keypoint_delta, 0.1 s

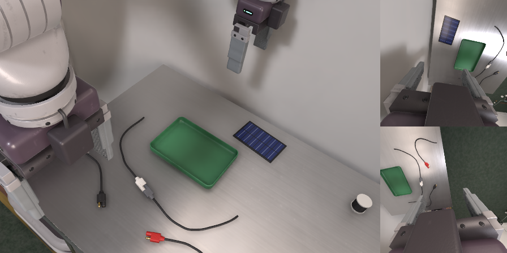R -121 332 202, 0 100 0, -61 0 -80, 94. L 144 368 519, 0 100 0, -61 0 -80, 94. Camera 1427, 6 76 65, 100 -7 0

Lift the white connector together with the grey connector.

R500500500476500468524500532 L500500500
